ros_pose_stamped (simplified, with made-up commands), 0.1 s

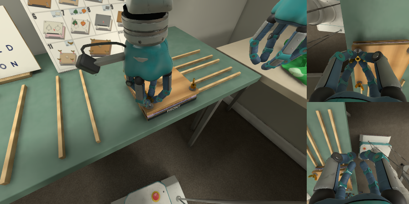R 292 -342 928, -1 -1 -100, -75 66 0, 16, tips 0 -15 123, 16 0 123, 0 15 123, -15 0 123. L 323 -80 876, 0 0 -100, 64 77 0, 10, tips 0 11 123, 11 0 123, 0 -12 123, -12 0 123. Base. Head -20 50. Camera 149 -26 1076, 60 -22 -77, -34 -94 0
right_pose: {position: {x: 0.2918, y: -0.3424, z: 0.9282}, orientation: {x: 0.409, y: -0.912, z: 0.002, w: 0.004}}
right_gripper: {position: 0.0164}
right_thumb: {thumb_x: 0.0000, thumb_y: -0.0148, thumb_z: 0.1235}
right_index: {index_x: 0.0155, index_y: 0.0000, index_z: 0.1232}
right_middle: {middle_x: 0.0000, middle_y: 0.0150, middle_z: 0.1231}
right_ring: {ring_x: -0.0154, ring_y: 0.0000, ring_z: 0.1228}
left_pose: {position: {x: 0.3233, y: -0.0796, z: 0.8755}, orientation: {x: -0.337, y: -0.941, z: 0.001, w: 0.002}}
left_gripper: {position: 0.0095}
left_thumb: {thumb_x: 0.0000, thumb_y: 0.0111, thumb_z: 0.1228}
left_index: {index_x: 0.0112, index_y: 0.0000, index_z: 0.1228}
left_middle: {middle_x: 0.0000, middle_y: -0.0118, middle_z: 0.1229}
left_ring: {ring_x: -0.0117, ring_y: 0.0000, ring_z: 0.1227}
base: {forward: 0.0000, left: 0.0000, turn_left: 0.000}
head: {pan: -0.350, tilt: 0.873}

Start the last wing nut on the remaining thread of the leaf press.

right_pose: {position: {x: 0.2921, y: -0.3424, z: 0.9285}, orientation: {x: 0.409, y: -0.912, z: 0.002, w: 0.004}}
right_gripper: {position: 0.0162}
right_index: {index_x: 0.0156, index_y: 0.0000, index_z: 0.1231}
right_middle: {middle_x: 0.0000, middle_y: 0.0151, middle_z: 0.1231}
right_ring: {ring_x: -0.0155, ring_y: 0.0000, ring_z: 0.1227}
left_pose: {position: {x: 0.3230, y: -0.0793, z: 0.8673}, orientation: {x: -0.337, y: -0.941, z: 0.001, w: 0.002}}
left_gripper: {position: 0.0000}
left_thumb: {thumb_x: 0.0000, thumb_y: 0.0058, thumb_z: 0.1201}
left_index: {index_x: 0.0024, index_y: 0.0000, index_z: 0.1181}
left_middle: {middle_x: 0.0000, middle_y: -0.0029, middle_z: 0.1182}
left_ring: {ring_x: -0.0034, ring_y: 0.0000, ring_z: 0.1181}
base: {forward: -0.0001, left: 0.0000, turn_left: 0.000}
